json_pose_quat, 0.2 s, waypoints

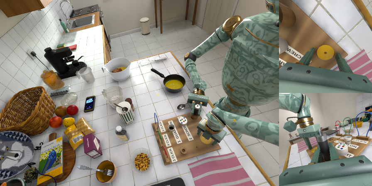R 466 127 75, 56 83 -1, 83 -56 0, 23. L 467 254 25, 0 0 -100, -50 87 0, 70. Base. Camera 761 453 736, -3 -66 -75, -96 22 -16
{"right": {"position": [0.466, 0.127, 0.075], "rotation": [0.331, -0.627, -0.331, -0.623], "gripper": 0.023}, "left": {"position": [0.467, 0.254, 0.025], "rotation": [0.001, 0.256, -0.967, -0.002], "gripper": 0.070}, "base": [0.000, 0.000, 0.000]}

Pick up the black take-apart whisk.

{"right": {"position": [0.467, 0.127, 0.075], "rotation": [0.331, -0.626, -0.331, -0.623], "gripper": 0.000}, "left": {"position": [0.467, 0.254, 0.021]}}
